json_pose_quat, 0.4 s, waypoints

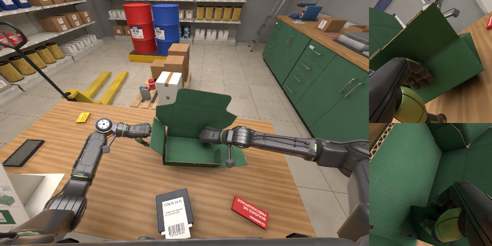R 480 -121 851, 46 -4 -89, 26 96 9, 0, tips 18 40 123, 21 54 126, 4 48 122, -12 48 119, -24 47 107. L 449 133 889, 3 -50 -86, -6 86 -50, 59, tips 15 -9 125, 21 -85 126, 4 -82 126, -13 -85 122, -28 -87 110. Base. Head -1 48. Camera 100 -1 1413, 67 -1 -74, -2 -100 0
{"right": {"position": [0.480, -0.121, 0.851], "rotation": [0.239, 0.138, 0.961, 0.014], "gripper": 0.000, "thumb": [0.018, 0.040, 0.123], "index": [0.021, 0.054, 0.126], "middle": [0.004, 0.048, 0.122], "ring": [-0.012, 0.048, 0.119], "little": [-0.024, 0.047, 0.107]}, "left": {"position": [0.449, 0.133, 0.889], "rotation": [0.008, -0.035, 0.965, -0.261], "gripper": 0.059, "thumb": [0.015, -0.009, 0.125], "index": [0.021, -0.085, 0.126], "middle": [0.004, -0.082, 0.126], "ring": [-0.013, -0.085, 0.122], "little": [-0.028, -0.087, 0.110]}, "base": [0.000, 0.000, 0.000], "head": [-0.017, 0.837]}

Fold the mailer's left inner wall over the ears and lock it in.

{"right": {"position": [0.476, -0.115, 0.846], "rotation": [0.232, 0.132, 0.964, 0.017], "thumb": [0.020, 0.074, 0.105], "index": [0.019, 0.032, 0.115], "middle": [0.005, 0.044, 0.120], "ring": [-0.012, 0.047, 0.119], "little": [-0.031, 0.051, 0.109]}, "left": {"position": [0.449, 0.128, 0.887], "rotation": [0.005, -0.033, 0.967, -0.252], "gripper": 0.063, "middle": [0.004, -0.091, 0.125]}, "base": [0.000, 0.000, 0.001]}
